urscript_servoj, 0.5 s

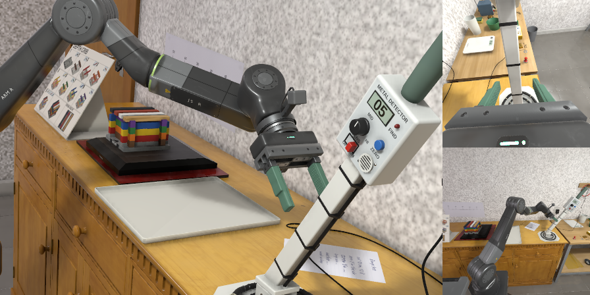R joints 39 53 51 -50 52 75, 553 -618 227, 0 -76 -65, -100 0 0, 69. Torso joints 443. Base. Camera -39 -1327 559, 49 83 -27, 87 -48 10
servoj([0.6740, 0.9267, 0.8921, -0.8642, 0.8996, 1.3053])
rq_move(94)
set_torso([0.443])
set_base([0.000, 0.000, 0.0000])

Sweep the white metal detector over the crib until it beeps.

servoj([0.7233, 1.0337, 0.7868, -0.8564, 0.8507, 1.2704])
rq_move(187)
